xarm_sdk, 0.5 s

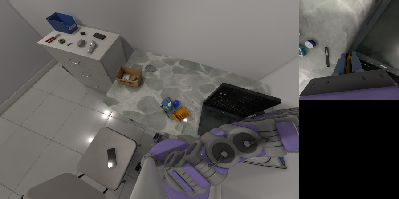R 603 -351 57, 23 4 -97, -73 67 -14, 19. Base. Camera 23 174 796, 38 24 -89, 54 -84 0
arm.set_servo_cartesian([603.1, -351.5, 57.5, -171.6, 10.8, -131.2])
arm.set_gripper_position(175)
base.move(0.0, 0.0, 0.0)

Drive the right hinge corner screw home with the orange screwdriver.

arm.set_servo_cartesian([603.0, -347.7, 48.2, -176.2, 11.4, -153.1])
arm.set_gripper_position(0)
base.move(0.1, 0.0, 0.0)
